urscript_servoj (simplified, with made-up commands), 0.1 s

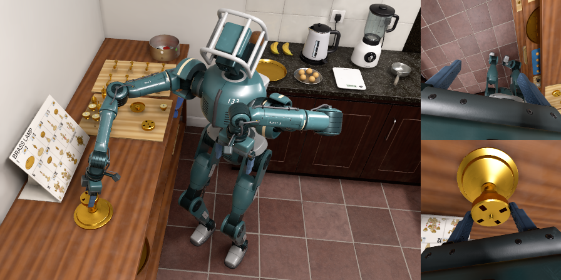R joints 91 32 -114 66 -97 63 -106, 626 -284 116, 25 -18 -95, 57 82 0, 70. L joints 147 47 -119 105 129 -97 50, 382 228 442, 0 0 -100, 0 -100 0, 110. Torso joints 423. Base. Camera 1208 657 1407, -62 -39 -68, -57 82 4
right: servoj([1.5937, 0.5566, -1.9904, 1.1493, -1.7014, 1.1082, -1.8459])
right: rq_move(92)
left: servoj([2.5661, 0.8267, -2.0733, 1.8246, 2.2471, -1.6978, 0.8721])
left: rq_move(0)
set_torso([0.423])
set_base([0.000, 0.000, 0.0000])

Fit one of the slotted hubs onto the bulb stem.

right: servoj([1.5862, 0.5548, -1.9917, 1.1461, -1.7051, 1.1011, -1.8435])
right: rq_move(114)
set_base([0.000, 0.000, -0.0003])
